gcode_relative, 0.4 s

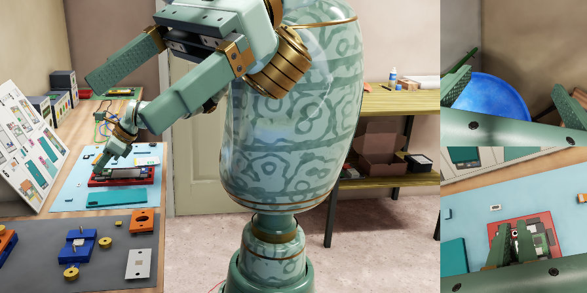R 516 -111 42, 62 10 -78, 16 -99 0, 11. L 203 610 451, 70 52 -50, 61 -79 2, 110. Base. Camera 113 918 531, 4 -93 -37, -100 -4 1

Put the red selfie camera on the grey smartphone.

T1 G91 G1 X2.1 Y0.3 Z-5.5 A0.0 B0.0 C0.0 S7.2
